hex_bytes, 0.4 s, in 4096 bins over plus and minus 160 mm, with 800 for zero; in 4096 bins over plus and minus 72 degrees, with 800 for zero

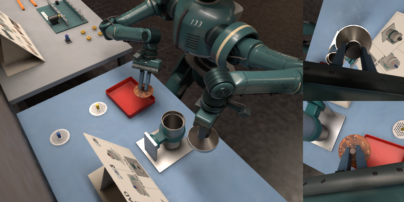R -33 755 725, -15 86 -48, -95 1 31, 13. L 166 643 429, 1 100 0, -57 0 -82, 35. Base. Camera 928, 0 76 65, 100 0 0

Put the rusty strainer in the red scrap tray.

52AB2694E7807FA8E9FFC800800800800800800FFF800800800
